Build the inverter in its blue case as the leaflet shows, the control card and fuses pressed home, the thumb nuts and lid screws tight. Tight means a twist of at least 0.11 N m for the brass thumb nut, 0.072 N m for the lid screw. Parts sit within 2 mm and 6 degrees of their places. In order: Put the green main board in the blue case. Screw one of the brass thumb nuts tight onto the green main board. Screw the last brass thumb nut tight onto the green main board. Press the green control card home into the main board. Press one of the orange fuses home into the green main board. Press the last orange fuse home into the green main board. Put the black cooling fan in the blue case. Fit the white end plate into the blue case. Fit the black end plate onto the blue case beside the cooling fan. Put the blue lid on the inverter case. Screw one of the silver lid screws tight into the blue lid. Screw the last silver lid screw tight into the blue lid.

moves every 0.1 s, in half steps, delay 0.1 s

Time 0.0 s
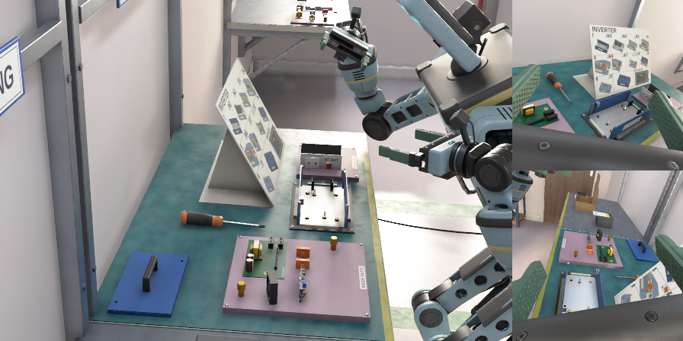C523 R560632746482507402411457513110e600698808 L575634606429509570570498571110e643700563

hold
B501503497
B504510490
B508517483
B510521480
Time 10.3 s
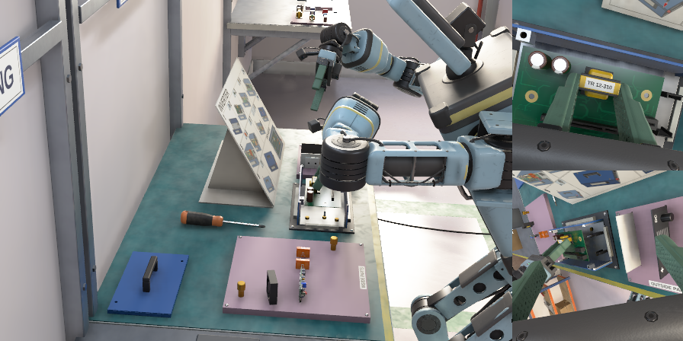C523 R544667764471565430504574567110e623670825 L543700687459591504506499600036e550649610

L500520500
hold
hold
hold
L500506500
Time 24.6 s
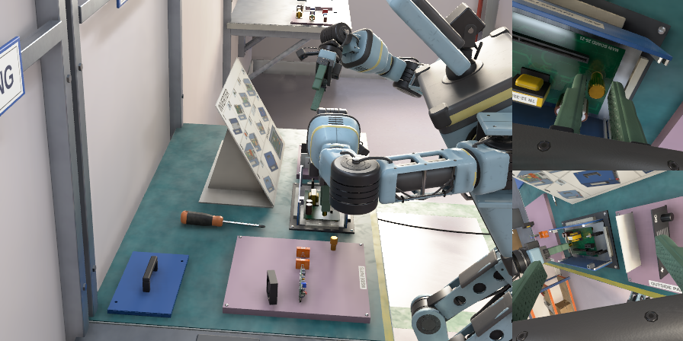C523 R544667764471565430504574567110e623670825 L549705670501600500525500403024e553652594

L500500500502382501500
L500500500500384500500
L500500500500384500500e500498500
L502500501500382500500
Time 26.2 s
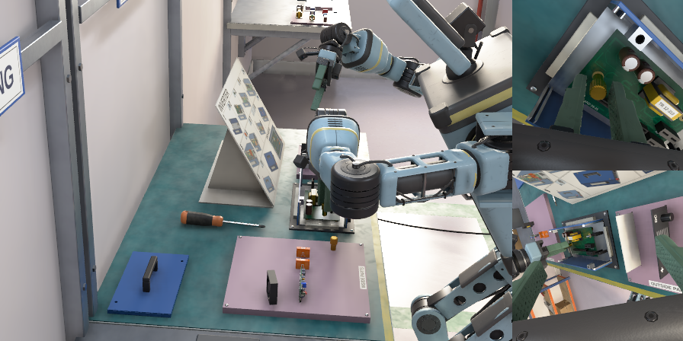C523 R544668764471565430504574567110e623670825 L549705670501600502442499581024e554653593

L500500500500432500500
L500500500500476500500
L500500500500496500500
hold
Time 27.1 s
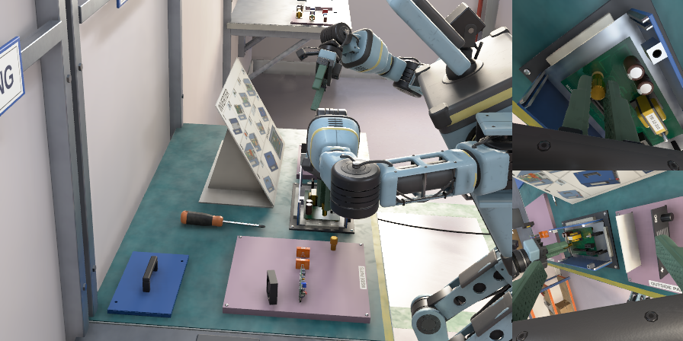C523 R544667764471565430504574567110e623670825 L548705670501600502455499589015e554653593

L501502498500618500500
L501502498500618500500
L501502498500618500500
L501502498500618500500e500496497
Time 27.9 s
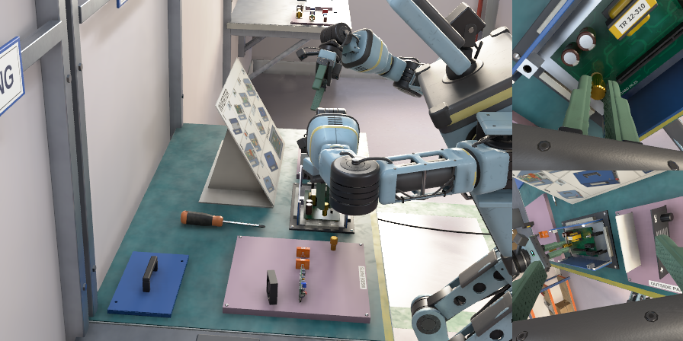C523 R544668764471565430504574567110e623670825 L549705671501600501596498528015e553653594

L500502497500616500500
L500502497500616500500
L500502497500618500500
L500502497500618500500e501496496
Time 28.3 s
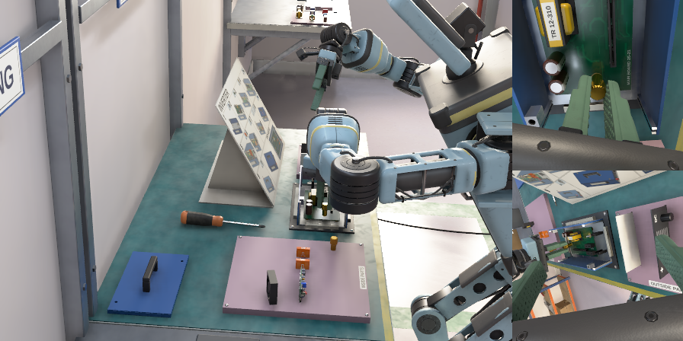C523 R544667764471565430504574567110e623670825 L549705671501600500583499444015e553652594

L497502497500618500500
L497502497500618500500
L497502497500616500500
L498502499500616500500e500494500
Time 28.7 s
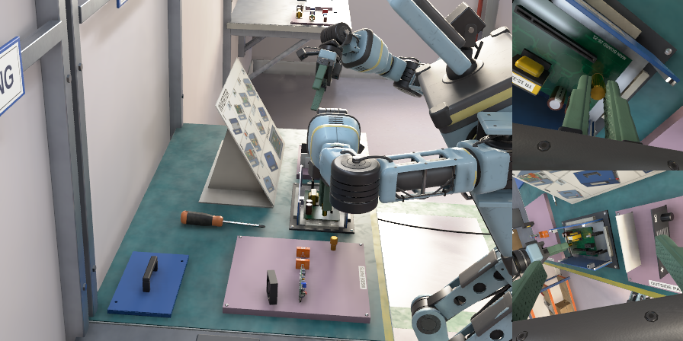C523 R544667764471565430504574567110e623670825 L549705671501600501510501400015e553652593

L498502499500618500500
L498502499502618501500
L498502499502618501500
L497502500500610500500
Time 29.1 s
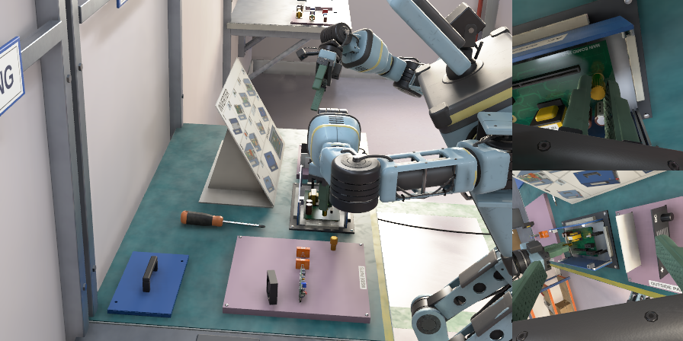C523 R544667764471565430504574567110e623670825 L549705670500600501430501429015e554651593

L497502500500570500500
hold
hold
hold
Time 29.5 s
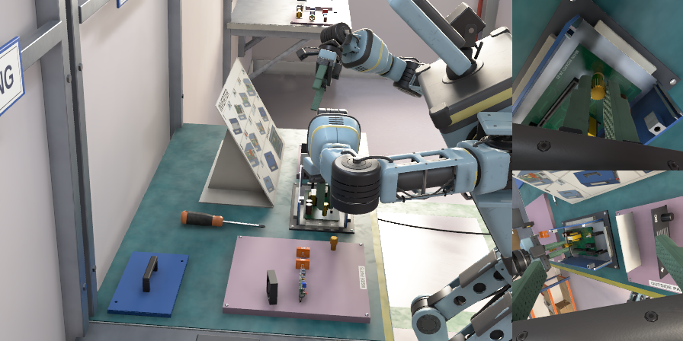C523 R544667764471565430504574567110e623670825 L549705670501600501407501464015e554651593

L500502500500500500510
L500502500500500500509
hold
hold
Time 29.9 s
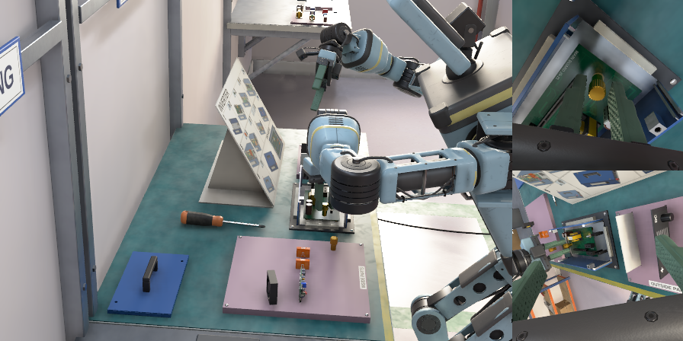C523 R544668764471565430504574567110e623670825 L549705670501600501407501464024e554652593

L500498500500472500500
L500498500500426500500e500494500
L500500500500394500500
L500500500500384500500
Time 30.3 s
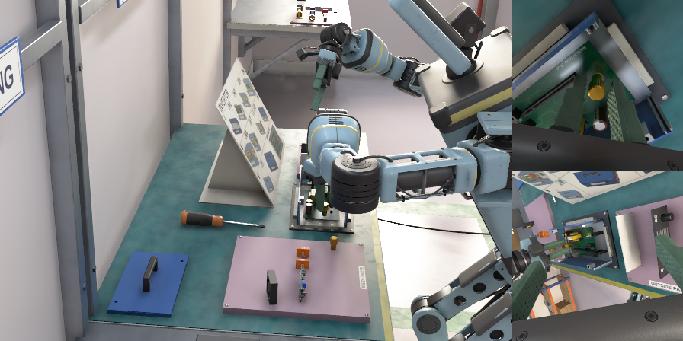C523 R544667764471565430504574567110e623669825 L549705670500600501433501426024e554651593

L500500500500384500500
L500500500500384500500e499496504
L500500500500382500500
L500500500500382500500
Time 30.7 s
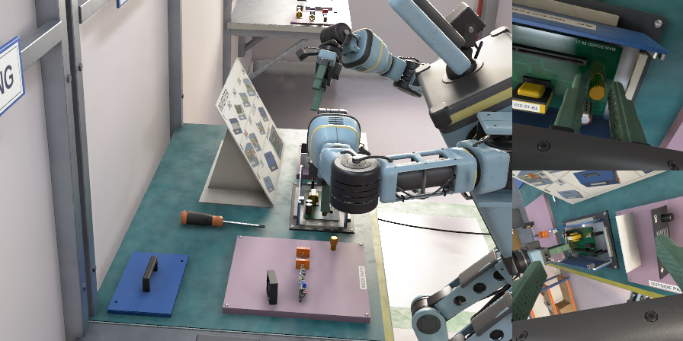C523 R544668764471565430504574567110e623670825 L549705670500600501514501401024e553651593

L500500500500382500500
L500500500498382499500
L500500500500382500500e500498500
L500500500500382500500
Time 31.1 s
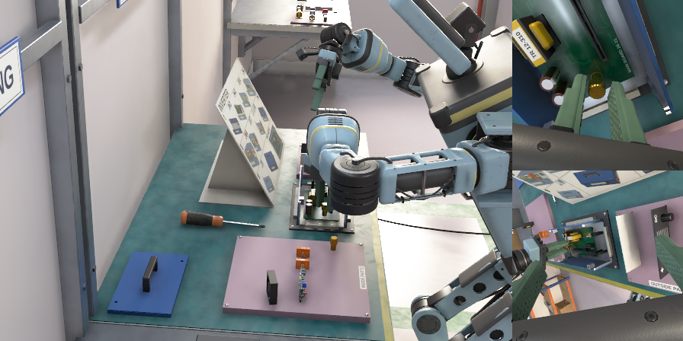C523 R544667764471565430504574567110e623670825 L549705670501600500585499448024e553652594

L500500500500384500500
L500500500500384500500
L500500500500382500500e500498500
L500500500500382500500
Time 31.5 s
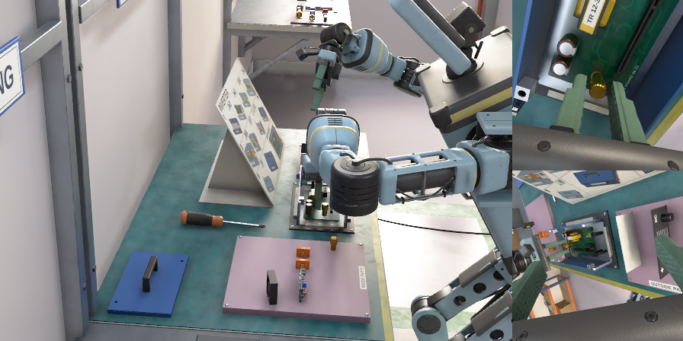C523 R544668764471565430504574567110e623670825 L549705670502600501595498532024e553652593

L500500500500382500500
L500500500500382500500
L500500500500382500500e501500496
L500500500500384500500
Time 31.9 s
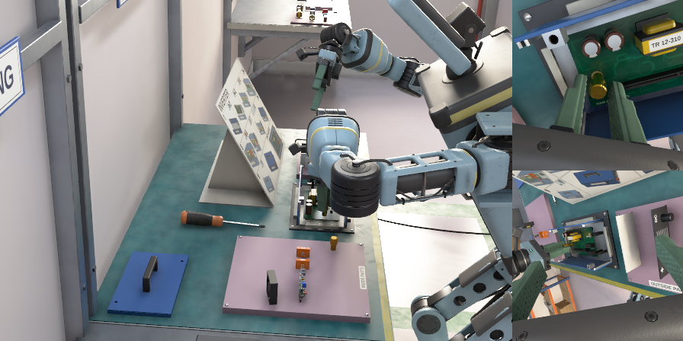C523 R544667764471565430504574567110e623670825 L549705670502600502536498593024e554653593

L500500500498384499500
L500500500498382499500
L500500500500382500500e500498500
L500500500500382500500
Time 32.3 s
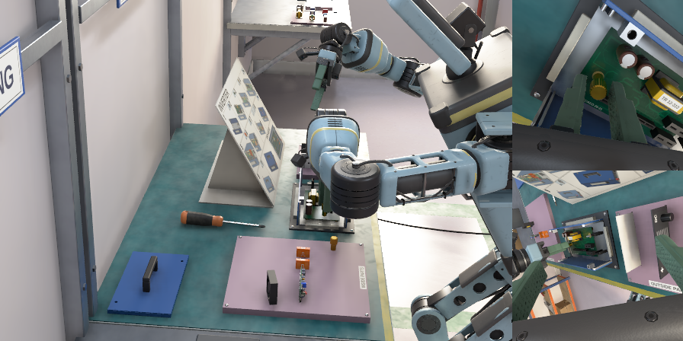C523 R544668764471565430504574567110e623670825 L549705670501600502451499587024e554653593

L500500500500408500477
L500500500500456500500
hold
L500500500
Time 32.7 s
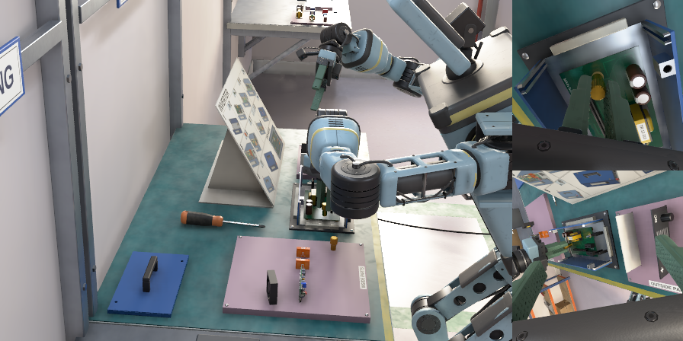C523 R544667764471565430504574567110e623670825 L549705670501600502420499560015e554654593

L500500500500500500500
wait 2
L500500500500548500500
L500502500500598500500
L500502500500616500500e500494497
L500502500500616500500
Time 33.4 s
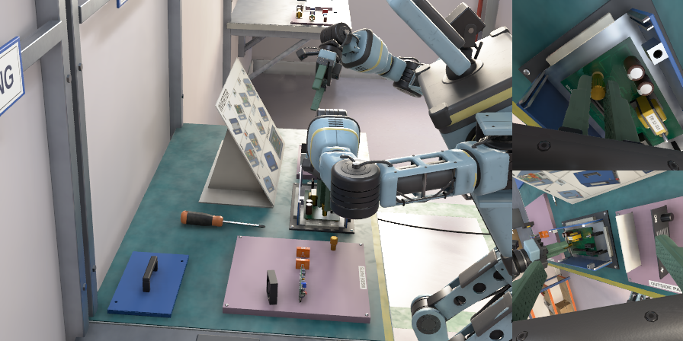C523 R544667764471565430504574567110e623670825 L549705670501600502455499589015e554653593

L500502500500618500500
L501502498500618500500
L501502498500618500500
L501502498500618500500e500494500
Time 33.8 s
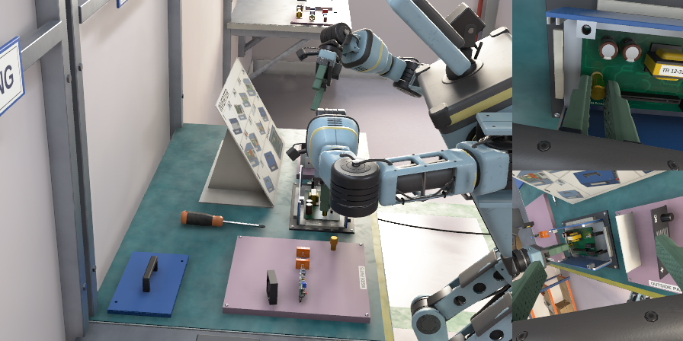C523 R544668764471565430504574567110e623670825 L549705671502600501540498592015e553653593

L501502498500618500500
L501502498500618500500
L500502497500618500500
L500502497501618498500
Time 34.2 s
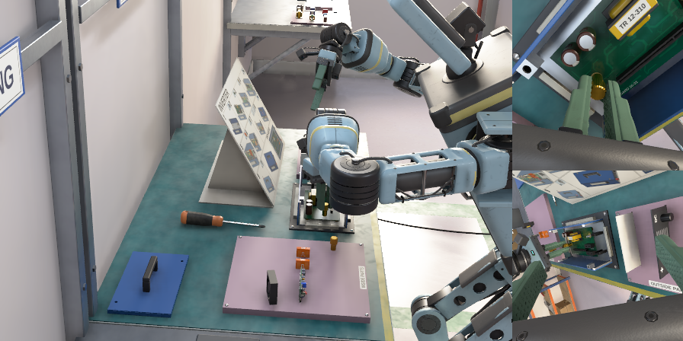C523 R544668764471565430504574567110e623670825 L549705671502600500596498527015e553652594

L500502497501616498500e500494500
L500502497500616500500
L500502497500618500500
L500502497500618500500
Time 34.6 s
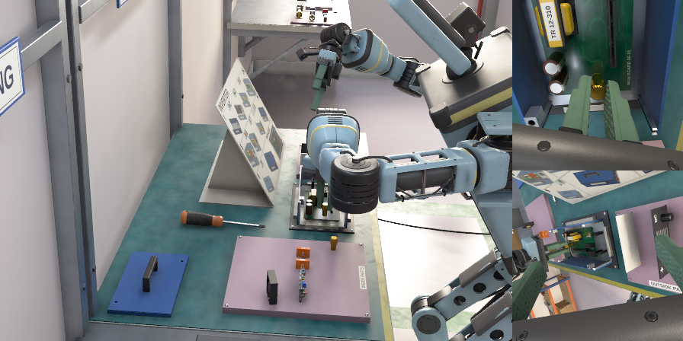C523 R544667764471565430504574567110e623670825 L549705671501600500583499444015e553652594

L498502499500618500500
L498502499500618500500e500494500
L498502499500618500500
L498502499500618500500
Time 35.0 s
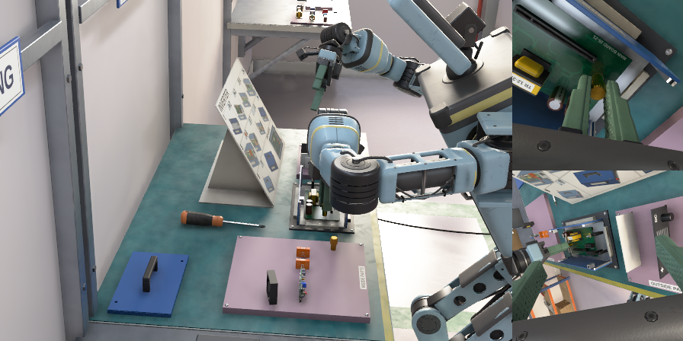C523 R544667764471565430504574567110e623670825 L549705671501600500509500400015e553651594

L498502499500616500500
L498502499500616500500
L498502499500618500500e501494496
L497502500500610500500
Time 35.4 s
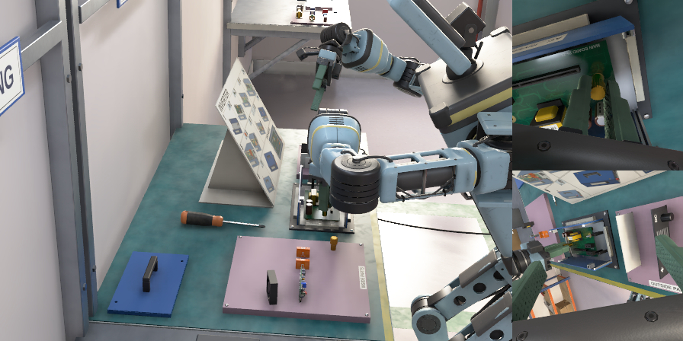C523 R544667764471565430504574567110e623670825 L549705670500600501430501429015e553651593

L497502500500568500500
L497502500500526500500
hold
hold
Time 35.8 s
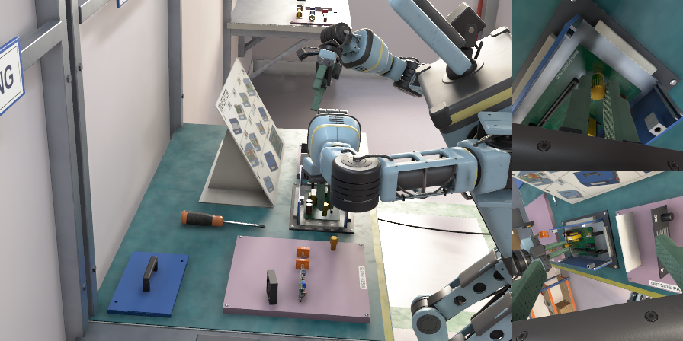C523 R544667764471565430504574567110e623670825 L549705670500600501407501464015e553651593

L500502500500498500510
L500502500500498500509
hold
hold
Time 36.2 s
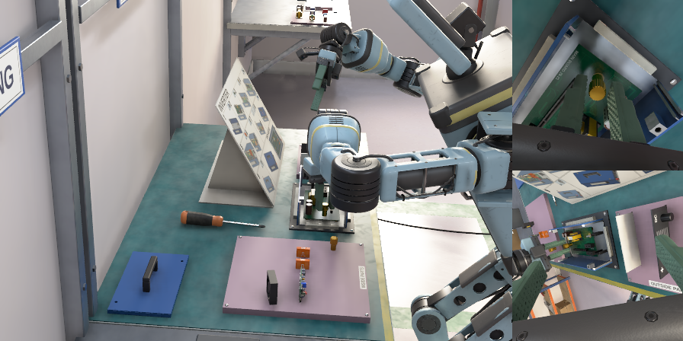C523 R544668764471565430504574567110e623670825 L549705670500600501407501464024e553651593

L500498500500492500500
L500498500500450500500
L500498500500406500500
L500500500500388500500
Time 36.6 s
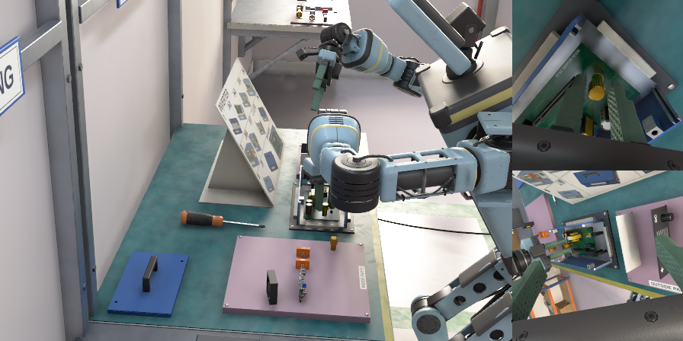C523 R544667764471565430504574567110e623670825 L549705670500600501419501442024e553651593

L500500500500384500500e500498500
L500500500500382500500
L500500500500382500500
L500500500500382500500
